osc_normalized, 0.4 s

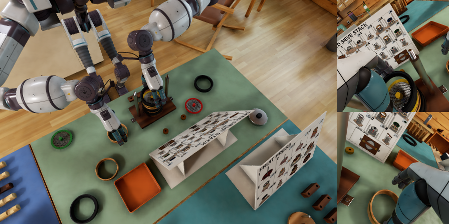R 737 -132 59, 0 0 -100, 100 5 0, 117, tips 21 -11 153, 34 126 155, 9 127 154. L 700 89 158, 0 0 -100, -100 -8 0, 105, tips 21 5 154, 34 -122 156, 9 -118 155. Base. Camera 1147 -133 937, -37 27 -89, 51 86 5

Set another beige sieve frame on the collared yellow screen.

[-0.001, 0.000, 0.002, 0.000, 0.000, 0.000, -0.96, 0.000, 0.000, 0.000, 0.000, 0.000, 0.000, 0.000, 0.000, 0.000, -0.008, -0.002, -0.004, 0.000, 0.000, 0.000, -0.52, 0.000, 0.000, 0.000, 0.000, 0.000, 0.000, 0.000, 0.000, 0.000, 0.000, 0.000, 0.000]
